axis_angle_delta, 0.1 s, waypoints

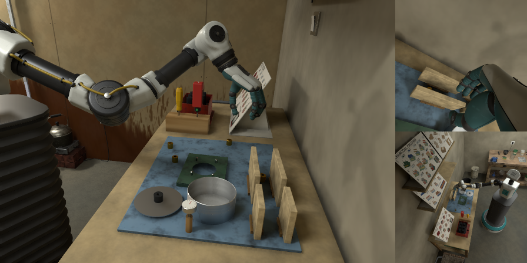R 450 -680 243, -1 1 -100, 35 -94 -1, 37, tips 15 20 124, 21 72 125, 4 73 125, -13 73 121, -27 72 109. Base. Camera -224 -1038 505, 72 56 -40, 63 -78 3

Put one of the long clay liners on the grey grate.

position: -0.2 -1.4 -2.0; rotation: -0.09 -0.11 0.99 4.5; gripper: 3.2; thumb: 0.0 0.2 0.0; index: 0.0 -0.3 0.0; middle: 0.0 -0.4 0.0; ring: 0.0 -0.3 0.0; little: 0.0 -0.1 0.0
base: 0.0 0.0 0.0
